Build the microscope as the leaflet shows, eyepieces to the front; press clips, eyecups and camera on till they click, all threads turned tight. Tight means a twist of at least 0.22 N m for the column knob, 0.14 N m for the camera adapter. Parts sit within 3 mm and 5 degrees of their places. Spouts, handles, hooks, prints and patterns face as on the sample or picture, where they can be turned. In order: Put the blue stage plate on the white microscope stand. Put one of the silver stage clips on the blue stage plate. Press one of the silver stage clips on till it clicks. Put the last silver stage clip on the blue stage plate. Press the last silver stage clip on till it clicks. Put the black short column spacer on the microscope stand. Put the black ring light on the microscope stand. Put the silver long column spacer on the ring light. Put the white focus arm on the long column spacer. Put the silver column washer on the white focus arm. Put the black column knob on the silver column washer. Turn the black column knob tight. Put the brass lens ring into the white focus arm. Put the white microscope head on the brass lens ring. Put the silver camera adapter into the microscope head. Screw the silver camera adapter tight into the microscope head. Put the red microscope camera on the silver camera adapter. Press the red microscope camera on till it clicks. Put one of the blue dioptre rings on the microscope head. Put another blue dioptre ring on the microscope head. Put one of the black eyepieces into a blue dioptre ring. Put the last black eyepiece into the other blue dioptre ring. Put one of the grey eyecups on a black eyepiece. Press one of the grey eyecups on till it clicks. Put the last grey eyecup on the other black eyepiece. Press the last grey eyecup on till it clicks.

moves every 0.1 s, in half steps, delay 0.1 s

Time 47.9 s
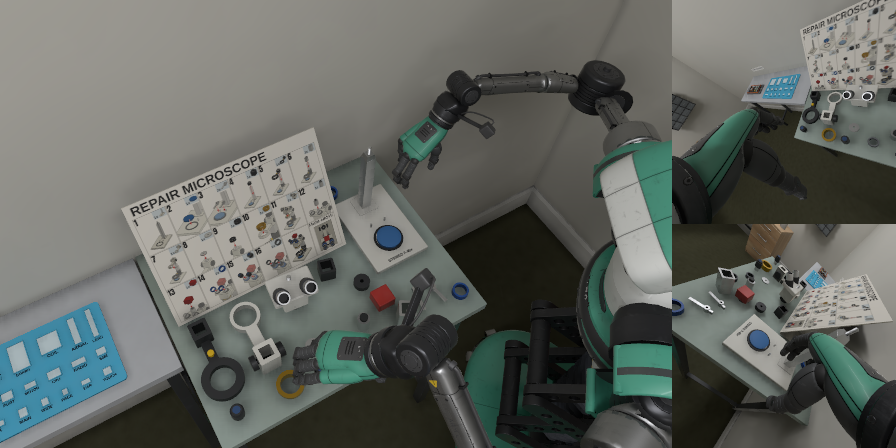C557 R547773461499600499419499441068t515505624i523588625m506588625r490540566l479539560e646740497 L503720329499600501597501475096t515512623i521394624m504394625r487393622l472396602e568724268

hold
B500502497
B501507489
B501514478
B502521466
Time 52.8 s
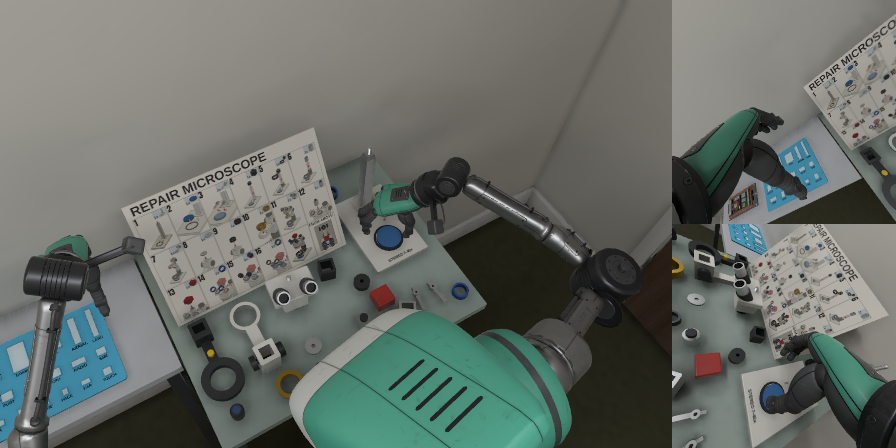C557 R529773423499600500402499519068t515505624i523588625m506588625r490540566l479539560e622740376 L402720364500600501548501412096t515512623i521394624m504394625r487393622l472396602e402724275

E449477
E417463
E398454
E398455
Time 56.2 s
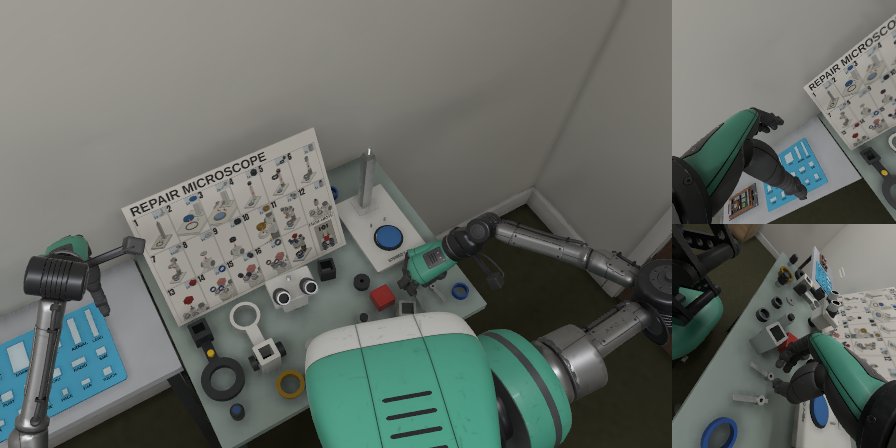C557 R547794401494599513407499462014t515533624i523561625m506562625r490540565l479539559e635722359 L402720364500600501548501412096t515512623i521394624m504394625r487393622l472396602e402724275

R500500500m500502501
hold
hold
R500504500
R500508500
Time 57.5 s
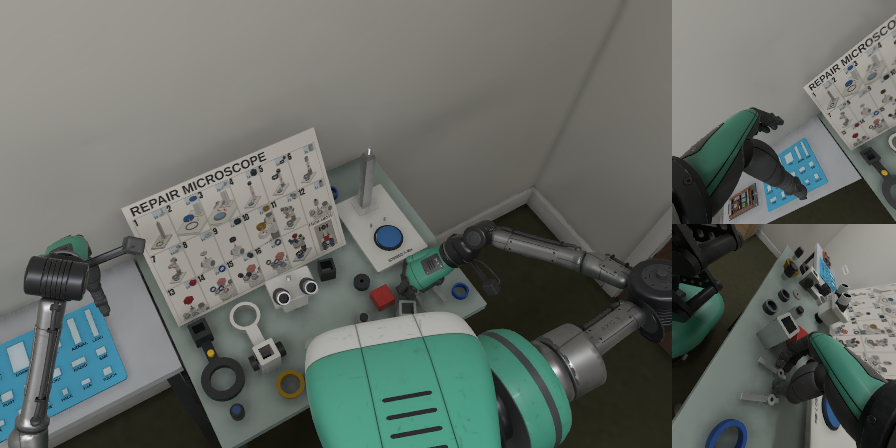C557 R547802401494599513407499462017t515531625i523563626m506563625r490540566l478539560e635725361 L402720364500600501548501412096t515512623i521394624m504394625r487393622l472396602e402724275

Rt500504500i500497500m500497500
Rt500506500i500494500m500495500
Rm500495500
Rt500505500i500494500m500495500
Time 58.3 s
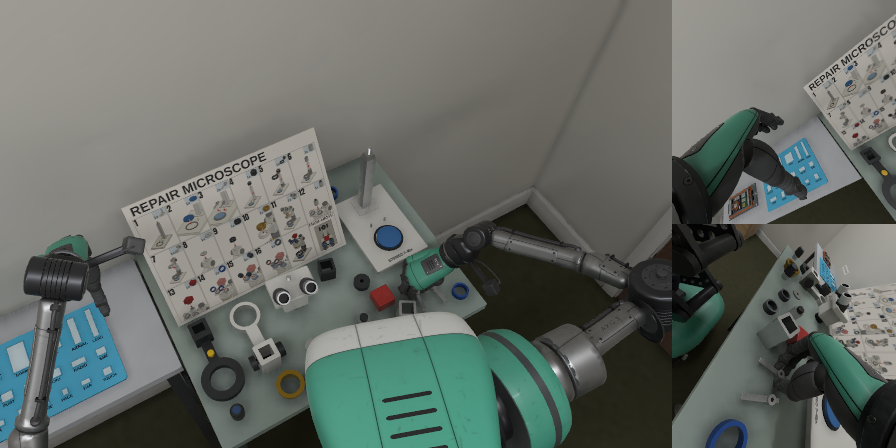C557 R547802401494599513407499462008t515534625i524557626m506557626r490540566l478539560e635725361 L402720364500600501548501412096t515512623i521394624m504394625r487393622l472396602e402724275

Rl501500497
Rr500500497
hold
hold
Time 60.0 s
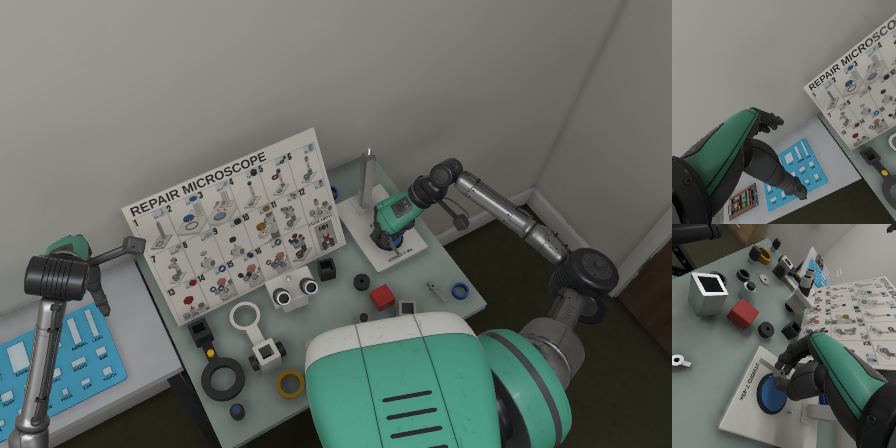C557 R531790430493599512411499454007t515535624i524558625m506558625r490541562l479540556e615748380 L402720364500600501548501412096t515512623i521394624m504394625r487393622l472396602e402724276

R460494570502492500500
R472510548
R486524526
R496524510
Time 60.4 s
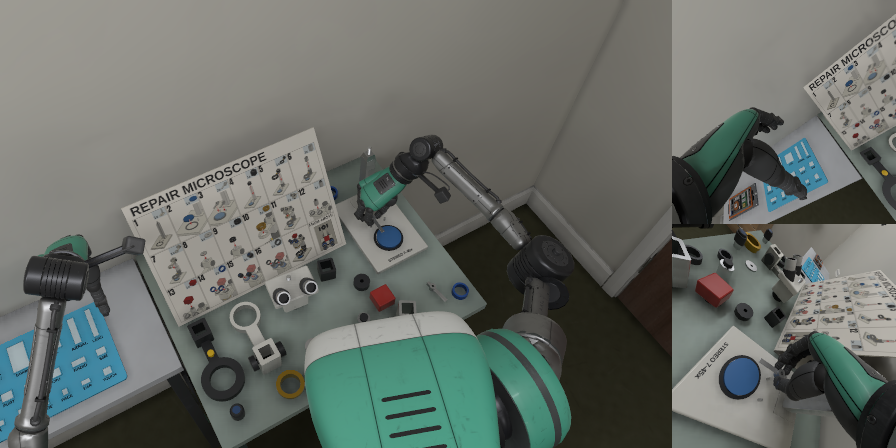C557 R523789442492599511413499450007t515535624i524558625m506558625r490541562l479540556e598751389 L402720364500600501548501412096t515512623i521394624m504394625r487393622l472396602e402724276

R500516502
hold
hold
hold
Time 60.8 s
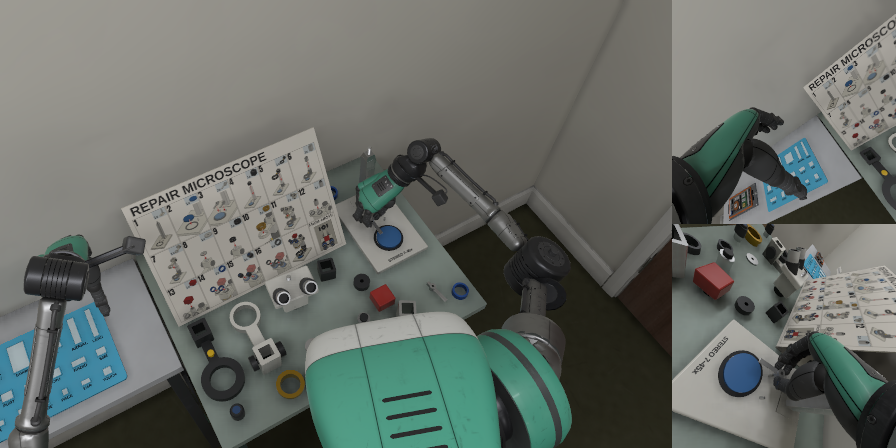C557 R523793444492599512413499450007t515535624i524558625m506558625r490541562l479540556e597753389 L402720364500600501548501412096t515512623i521394624m504394625r487393622l472396602e402724276

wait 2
R502500500
R502504498
R500506498500502500500
R500508498
R502510500500502500500
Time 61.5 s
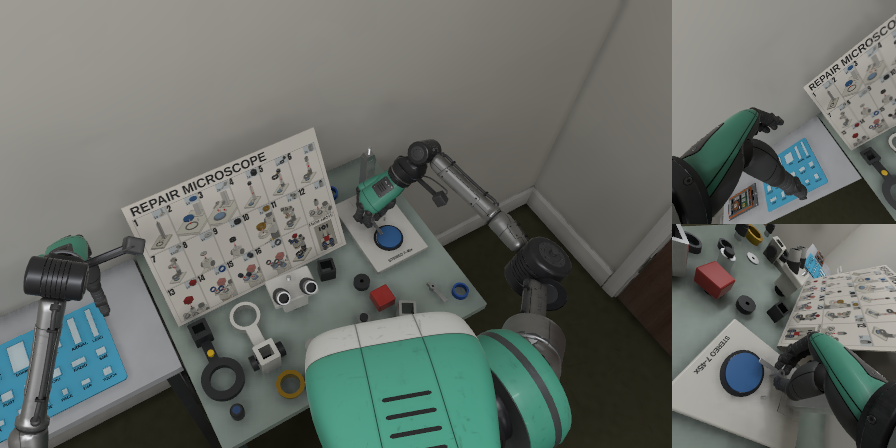C557 R523794444492599512413499450007t515535624i524558625m506558625r490541562l479540556e597753388 L402720364500600501548501412096t515512623i521394624m504394625r487393622l472396602e402724276

R502512500
R500512500
R500510498
R500508498
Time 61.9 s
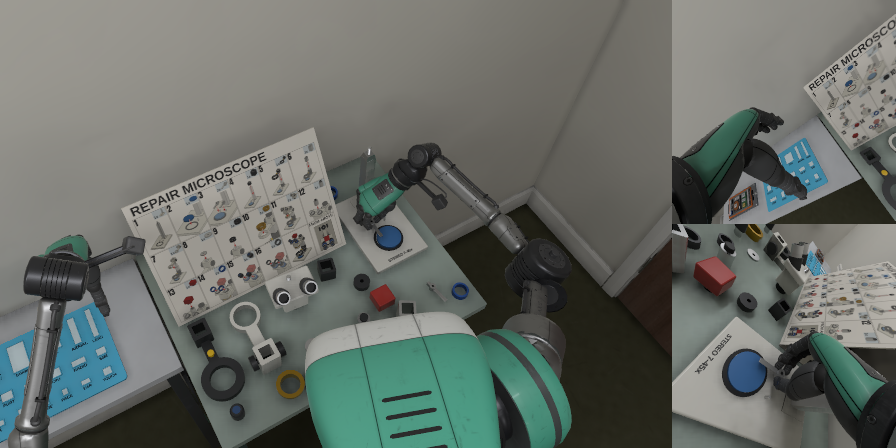C557 R523796444492599512413499451007t515535624i524558625m506558625r490541562l479540556e597754388 L402720364500600501548501412096t515512623i521394624m504394625r487393622l472396602e402724276

R500504500
R500502500
hold
hold
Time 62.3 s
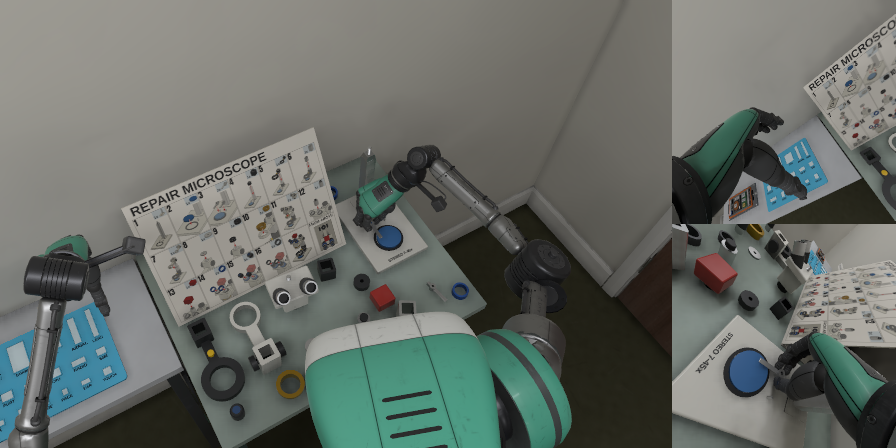C557 R523798443492599512413499451007t515535624i524558625m506558625r490541562l479540556e597754388 L402720364500600501548501412096t515512623i521394624m504394625r487393622l472396602e402724276

Rt500502500i500499500m500499500
Rt500501500i500499500m500499500
Rt500499500i500501500m500501500
Rt500498500i500502500m500502500
Rt500498500i500503500m500503500
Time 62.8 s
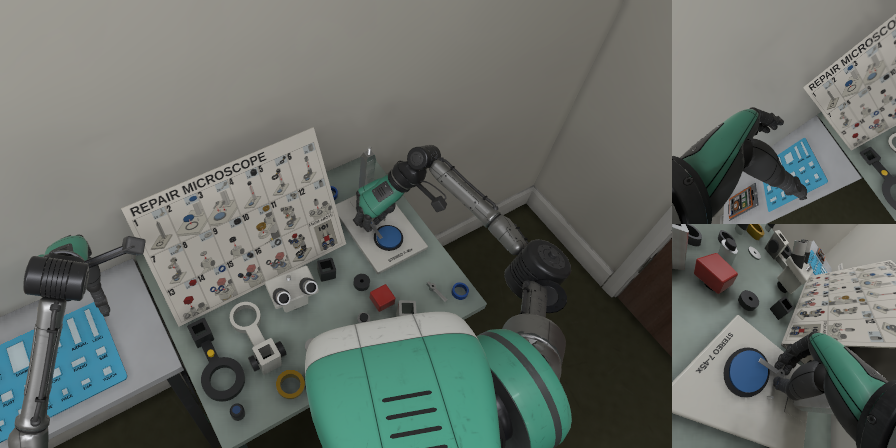C557 R523798443492599512413499451009t515534625i524559626m506558625r490541562l479540556e598754388 L402720364500600501548501412096t515512623i521394624m504394625r487393622l472396602e402724276

Rt500497500i500503500m500503500
Rt500497500i500503500m500504500r500500502l500500501
Rl500500502
Rr500499503
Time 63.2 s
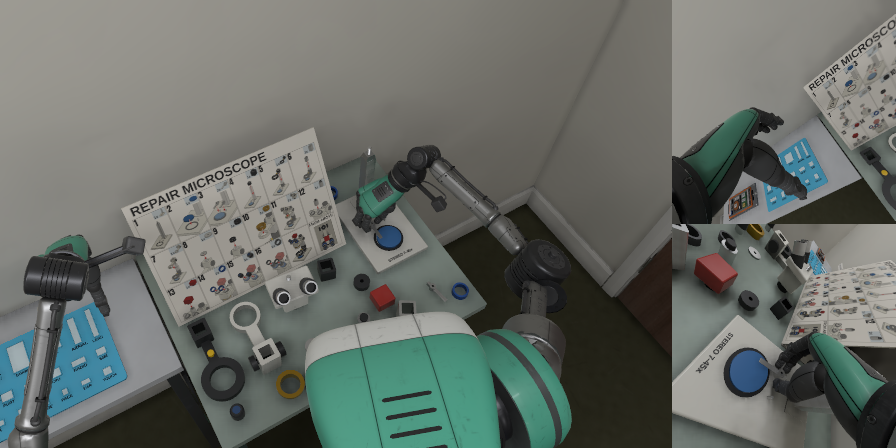C557 R523798443492599512413499451014t515532625i524562626m506561625r490541562l479540556e598754388 L402720364500600501548501412096t515512623i521394624m504394625r487393622l472396602e402724276

Rr499500502l500500502
R500496500
R500492500r500500502
R503484496l500499501
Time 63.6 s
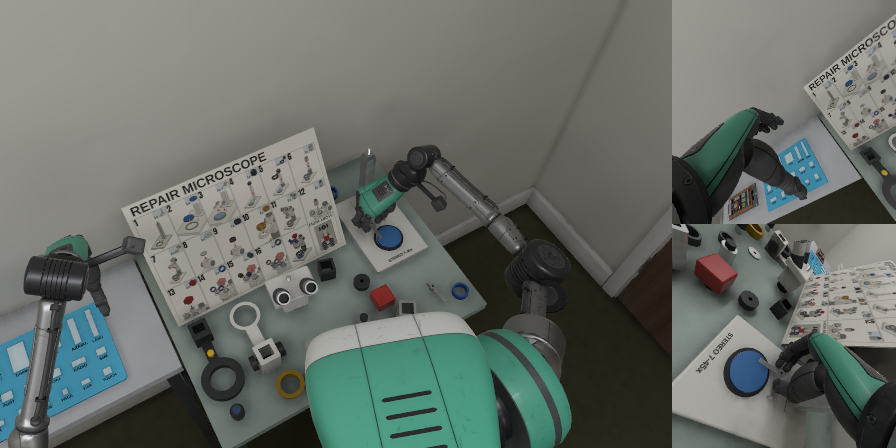C557 R523797444492599512413499451018t515530625i524563626m506564625r490541565l478540559e597754388 L402720364500600501548501412096t515512623i521394624m504394625r487393622l472396602e402724276

R506478489
R509478485
R509486483
R508494487500514502500
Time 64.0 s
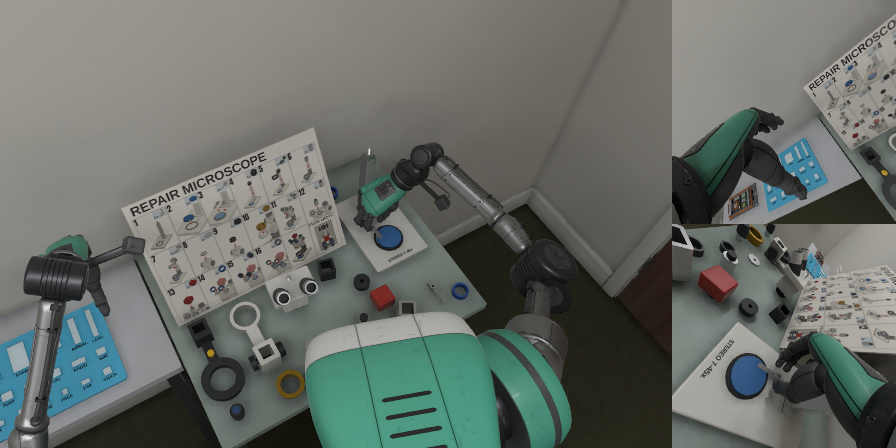C557 R524793441492599512413499451018t515530625i524563626m506564625r490540566l478539559e600753387 L402720364500600501548501412096t515512623i521394624m504394625r487393622l472396602e402724276

R503498492497536504500
R502500498495562507500e555486473
R502500500494582511500
R502500498494592513500
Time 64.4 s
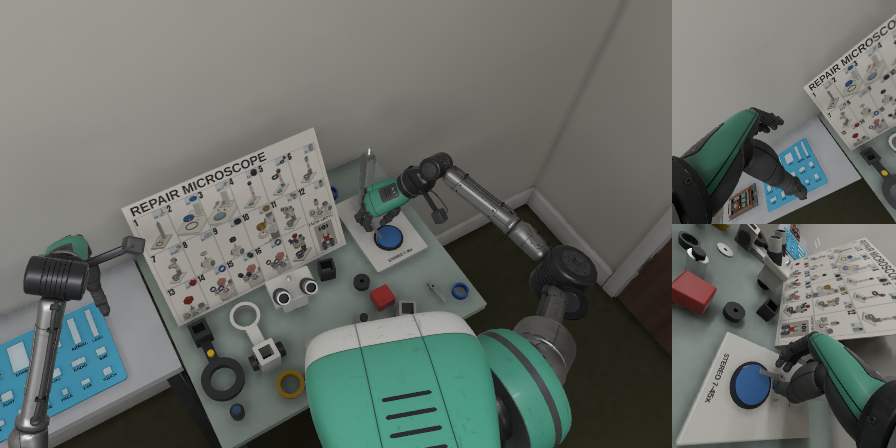C557 R525793440493599512402495483018t515530625i524563626m506564625r490540566l478539559e608752383 L402720364500600501548501412096t515512623i521394624m504394625r487393622l472396602e402724276

R500500498494592513500
R498498498494588511500
R496498497494584511500e519500483
R496500497494582511500e504526487
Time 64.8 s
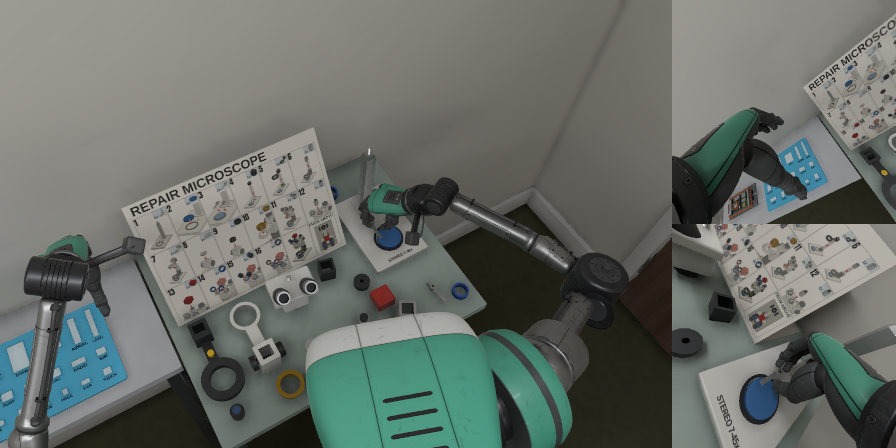C557 R525793440493599513412488547018t515530625i524563626m506564625r490540566l478539559e619747377 L402720364500600501548501412096t515512623i521394624m504394625r487393622l472396602e402724275

R500500500494576511500
R502498502494566509500
R499498504499542506500
R499500504503518505500
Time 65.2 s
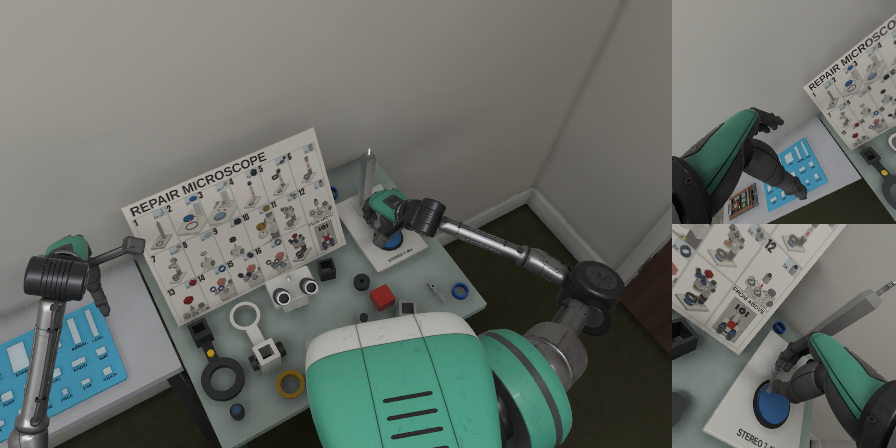C557 R525793440492599512447485584018t515530625i524563626m506564625r490540566l478539559e619752375 L402720364500600501548501412096t515512623i521394624m504394625r487393622l472396602e402724275

R499500506511504506500
R498502510517500509500
R496504510519500509500
R496504512519500509500
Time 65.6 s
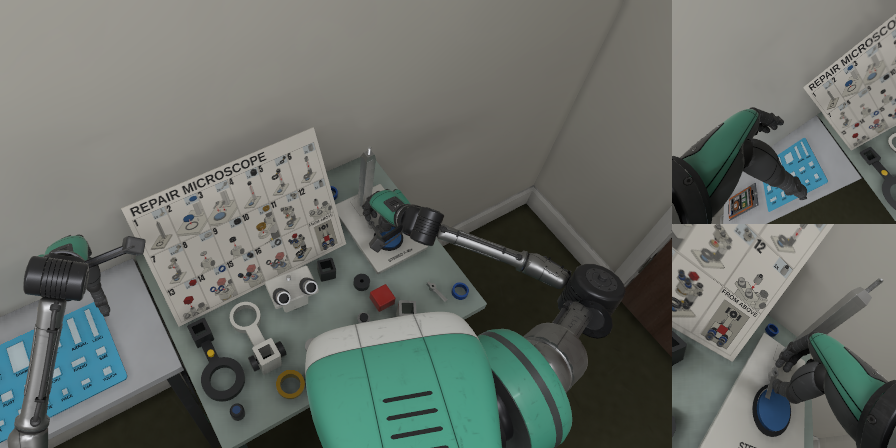C557 R525793442487597521452475584018t515530625i524563626m506564625r490540566l478539559e620753374 L402720364500600501548501412096t515512623i521394624m504394625r487393622l472396602e402724275

R497502508513500508500
R499502504507500505500
hold
R500500500502500500500
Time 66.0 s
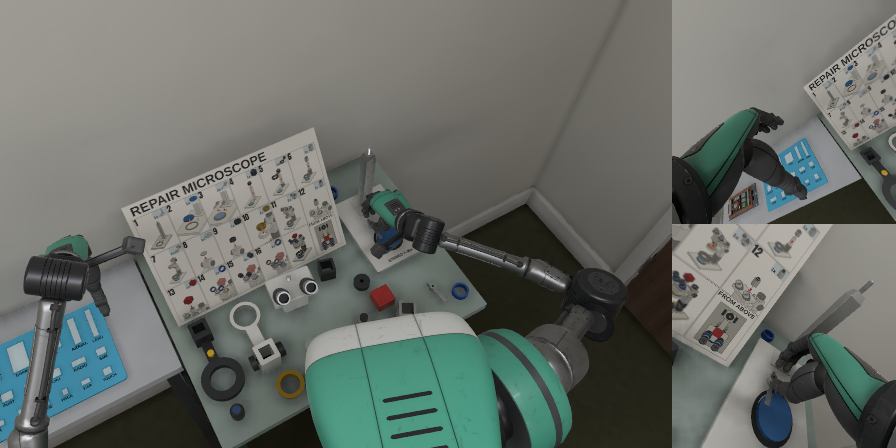C557 R524794444483594529453466582018t515530625i524563626m506564625r490540566l478539559e621754372 L402720364500600501548501412096t515512623i521394624m504394625r487393622l472396602e402724275

hold
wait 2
R500502500
R500508500
R500516498
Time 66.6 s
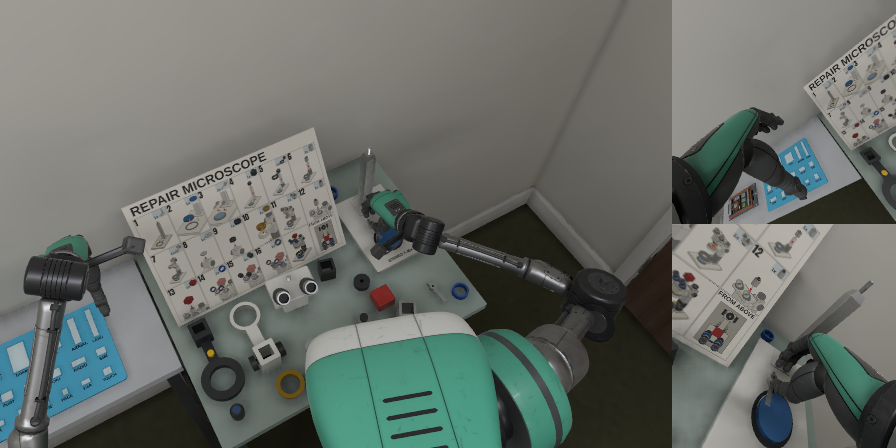C557 R524794444483594530453465581018t515530625i524563626m506564625r490540566l478539559e621754372 L402720364500600501548501412096t515512623i521394624m504394625r487393622l472396602e402724275

R500518498
R500522500
R500524502
R499526504t501496501
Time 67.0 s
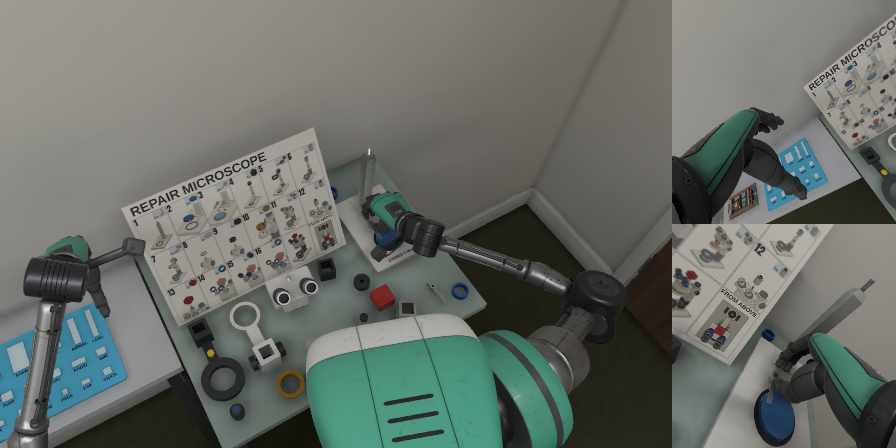C557 R524795443482594531453465581015t514533624i524563626m506564625r490540566l478539559e621754372 L402720364500600501548501412096t515512623i521394624m504394625r487393622l472396602e402724275

R499528504t501495501
Rt502494501
R499528506t502493502
Rt502491503
Rt502491503
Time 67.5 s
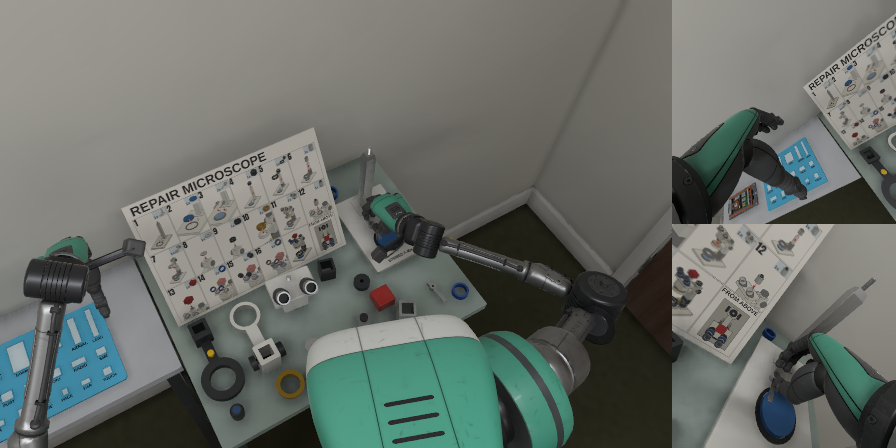C557 R524795443482594530453465581014t514534623i524563626m506564625r490540566l478539559e621754372 L402720363500600501548501412096t515512623i521394624m504394625r487393622l472396602e402724275

Rt502490503
Rt502489503
Rt503489503
Rt503488503
Rt503488503
Rt503487503
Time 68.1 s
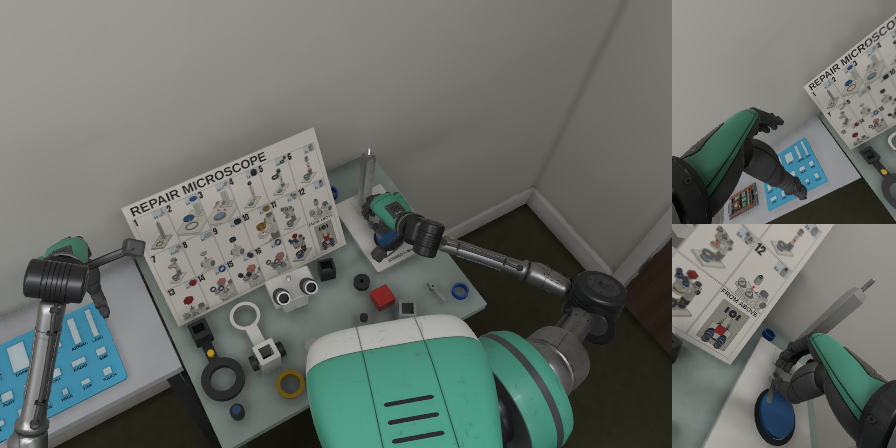C557 R524795443482594531453465581015t515533623i524563626m506564625r490540566l478539559e621754372 L402720363500600501548501412096t515512623i521394624m504394625r487393622l472396602e402724275

hold
Rt503486503
hold
Rt503486503
Rt503485503
hold
Rt503484503
hold
hold
Rt503483503
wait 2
Rt502483502
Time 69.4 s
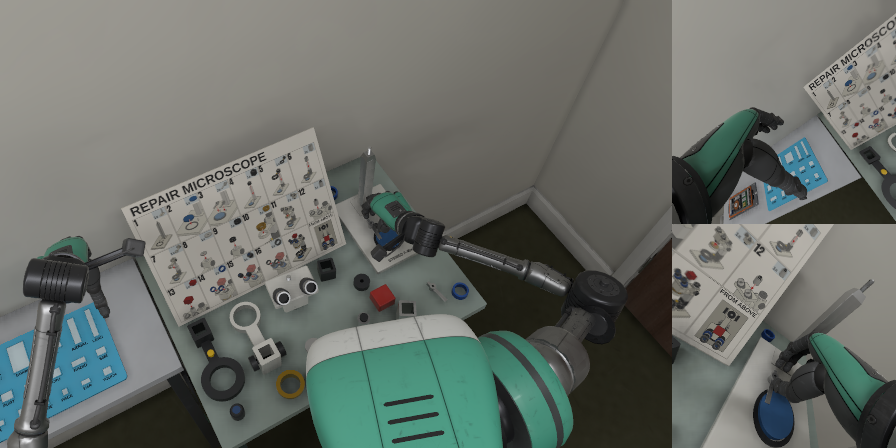C557 R524795444482594531453465581017t515532624i524563626m506564625r490540566l478539559e621754372 L402720363500600501548501412096t515512623i521394624m504394625r487393622l472396602e402724275

Rt502482502
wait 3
R500536500t502482503
R500540500
R500544502
R500544502t502480502
R500546502
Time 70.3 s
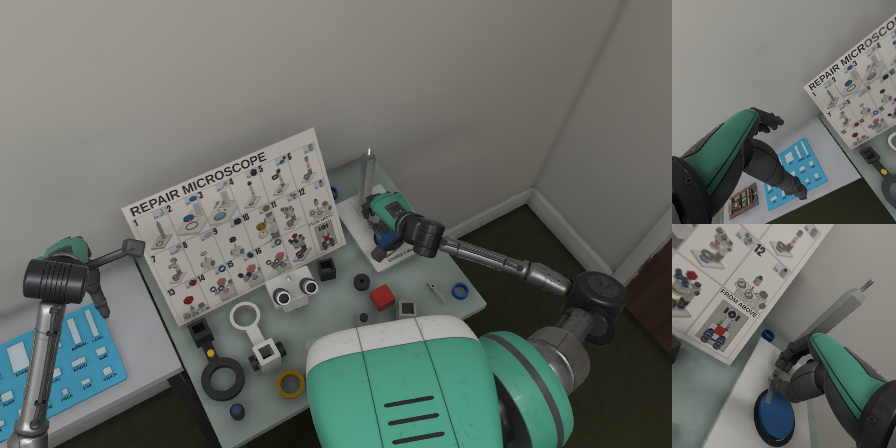C557 R524795443482593531453464581016t515532624i524563626m506564625r490540566l478539559e621755372 L402720363500600501548501412096t515512623i521394624m504394625r487393622l472396602e402724275

hold
hold
Rt503478504
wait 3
Rt503477503
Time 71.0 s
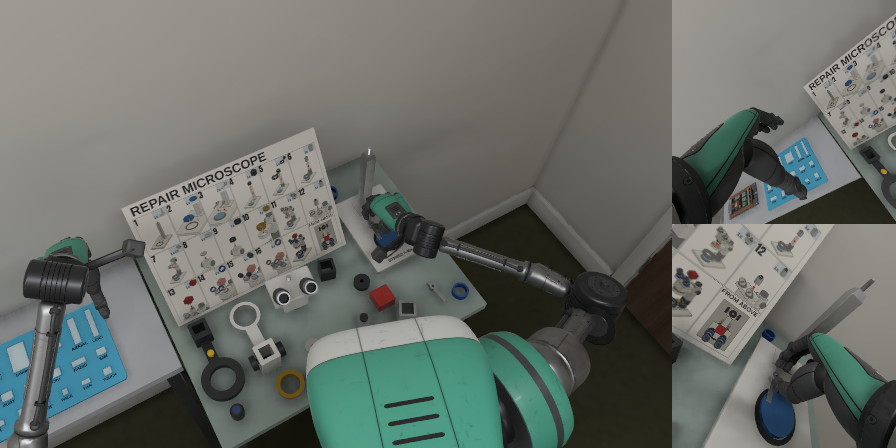C557 R524795443482593531453464581015t515533623i524563626m506564625r490540566l478539559e621755372 L402720363500600501548501412096t515512623i521394624m504394625r487393622l472396602e402724275

hold
Rt504477503
R499544504t504477503
R499546504t504477503
hold
Rt504477503
Rt504476503
hold
Rt505476503
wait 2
R497542504
R497534504t505476503
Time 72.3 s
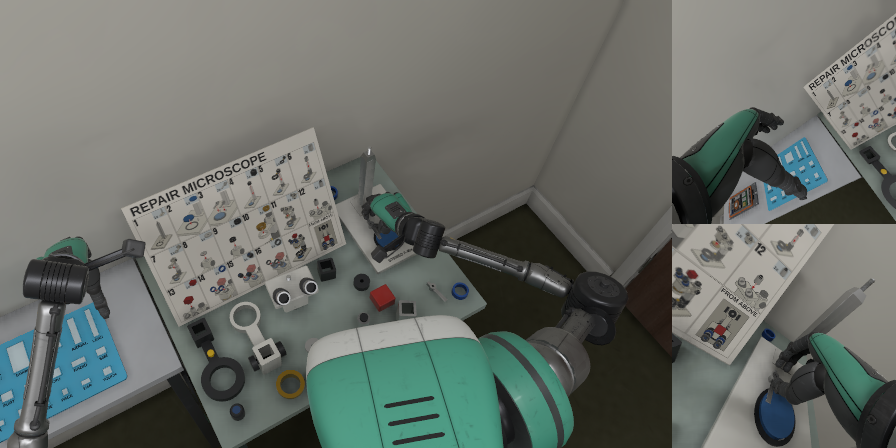C557 R524795443482593531453464581016t515532623i524563626m506564625r490540566l478539559e621755372 L402720363500600501548501412096t515512623i521394624m504394625r487393622l472396602e402724275

R498524502
R498512502
R498504500
R498500498
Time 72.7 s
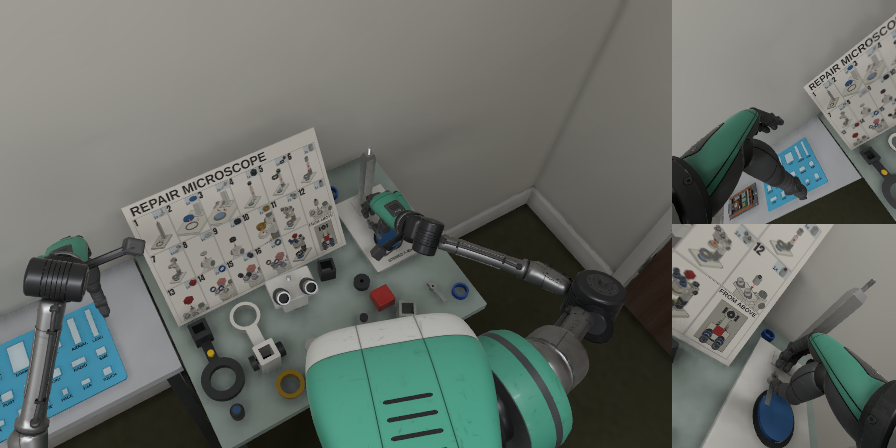C557 R524795444483594530453465581019t516529624i524563626m506564625r490540566l478539559e620754372 L402720364500600501548501412096t515512623i521394624m504394625r487393622l472396602e402724275

R501502496t503483502
R501504496t501488501
Rt499493501
Rt498497500
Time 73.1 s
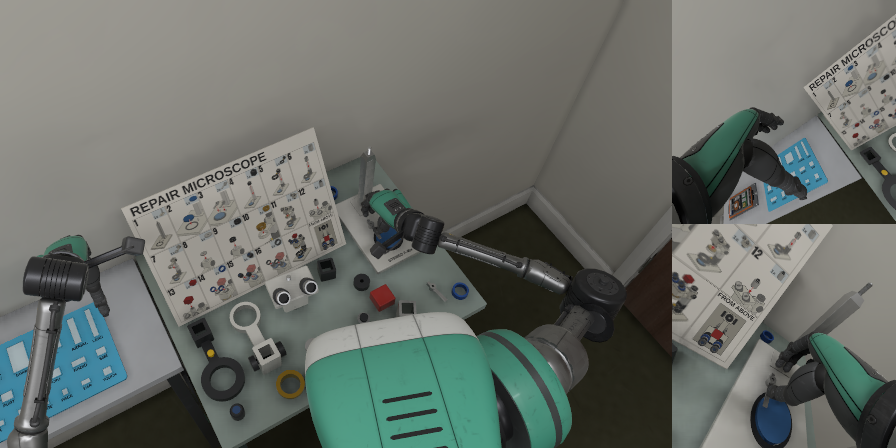C557 R523793444483594530453465581030t519518627i524563626m506564625r490540566l478539559e621754372 L402720364500600501548501412096t515512623i521394624m504394625r487393622l472396602e402724275

Rt497499500
Rt497502500
Rt497503500
Rt496505499
R502504502502502500500t496507499
R501502504504506501500t496507498
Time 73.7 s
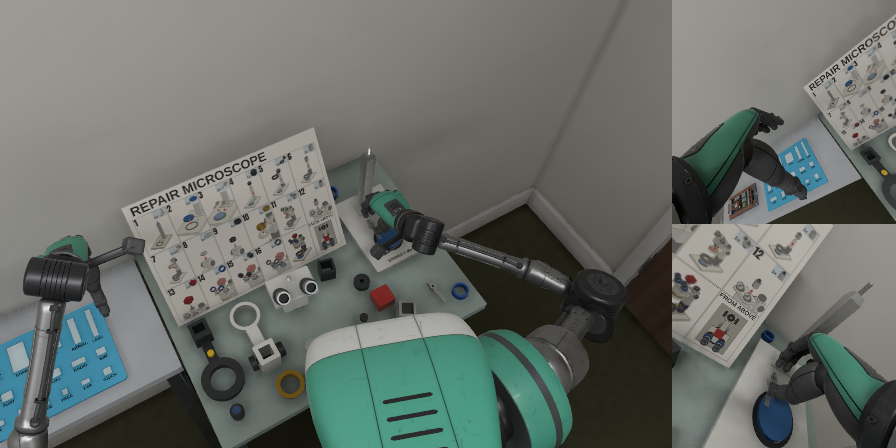C557 R524794443483594530453465581026t516523626i524563626m506564625r490540566l478539559e621754372 L402720364500600501548501412096t515512623i521394624m504394625r487393622l472396602e402724275

R499500504506512501500t498506498
R497498504506516503500t500504499
R499498504508518503500t501502500
R499498504508518503500t501501500
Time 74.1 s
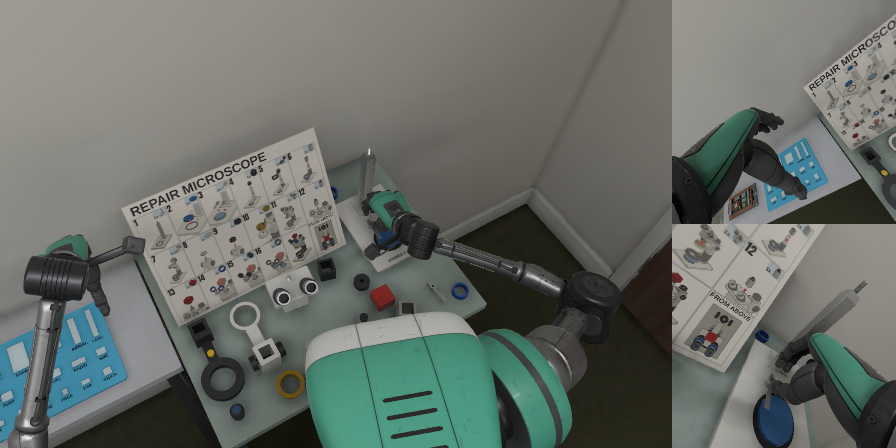C557 R524793445484592535462462584019t514529624i524563626m506564625r490540566l478539559e619757372 L402720364500600501548501412096t515512623i521394624m504394625r487393622l472396602e402724275

R499500504506516503500
R497500504504512501500
hold
R500500500502502500500
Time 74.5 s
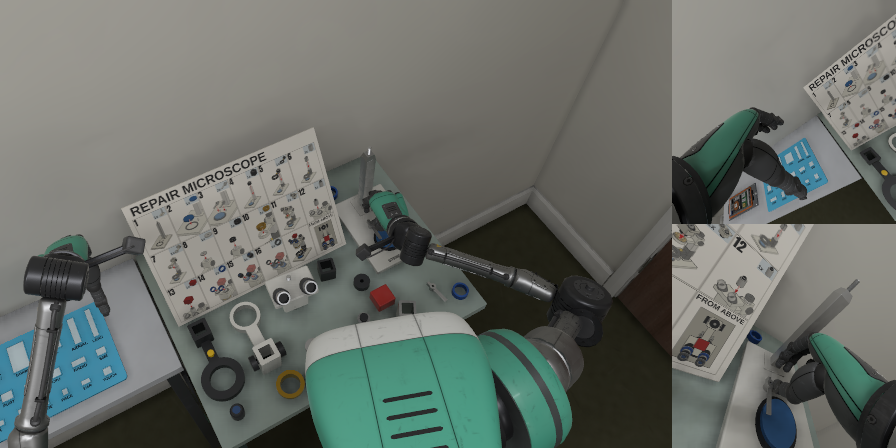C557 R523793446487591540471458586018t515530624i524563626m506564625r490540566l478539559e617761372 L402720364500600501548501412096t515512623i521394624m504394625r487393622l472396602e402724275

hold
hold
hold
R500506500
R498512500498502500500
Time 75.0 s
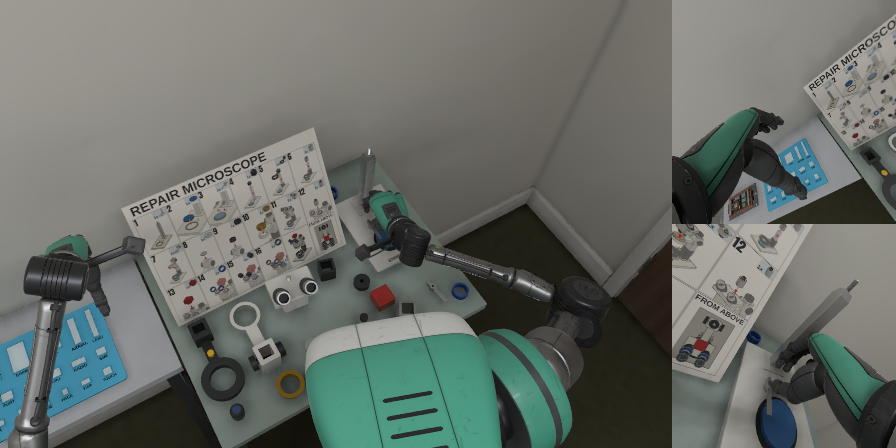C557 R523793446487590541472457586018t515530624i524563626m506564625r490540566l478539559e616761372 L402720364500600501548501412096t515512623i521394624m504394625r487393622l472396602e402724275

R498514500
R500516502
R500516502t502498501
R500516502
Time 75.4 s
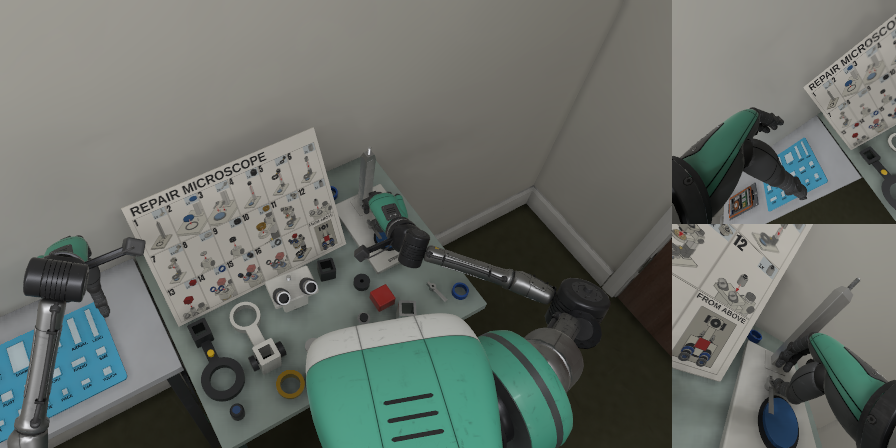C557 R523794445487591540472458586016t514533624i524563626m506564625r490540566l478539559e616762372 L402720364500600501548501412096t515512623i521394624m504394625r487393622l472396602e402724275

R499518504t502496501
hold
Rt503495502
Rt503494502
hold
Rt504493502
hold
R499522504t504492502
R499526504t504492502
R499528504t504491502
R497530504
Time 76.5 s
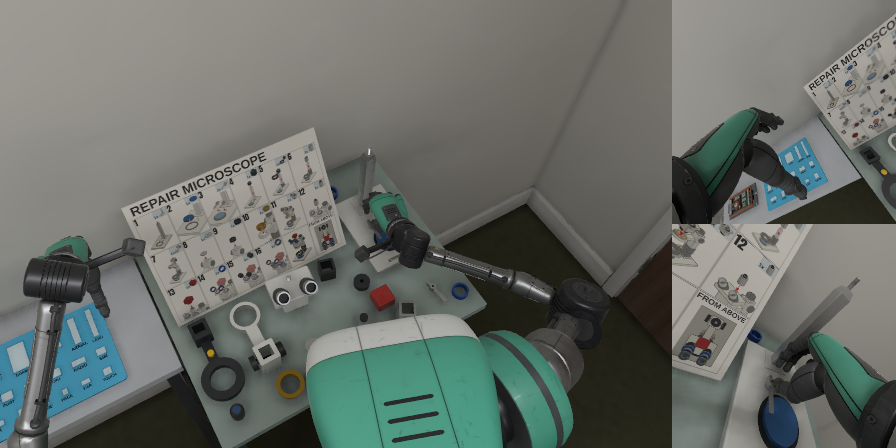C557 R524794445487590541472457586015t514533624i524563626m506564625r490540566l478539559e616762372 L402720363500600501548501412096t515512623i521394624m504394625r487393622l472396602e402724275

R497530506t505489503
Rt505488503
Rt505487503
Rt505486503
hold
R497534506t506485503
R497538506t506484503
R499542506
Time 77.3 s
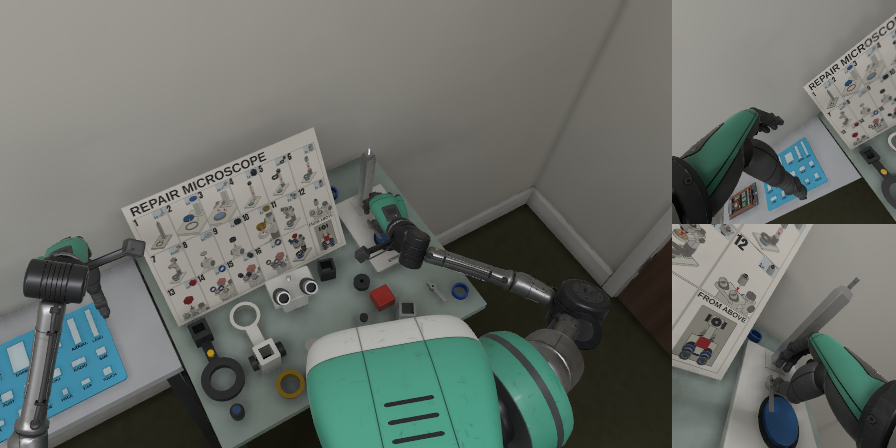C557 R524794445487590541472457586015t514534623i524563626m506564625r490540566l478539559e616762372 L402720363500600501548501412096t515512623i521394624m504394625r487393622l472396602e402724275

R497544506t506483503
Rt507482504
Rt507480504
Rt507479504
Rt507478504
Rt508477504
R497544508t508476504
R497546508t508475504
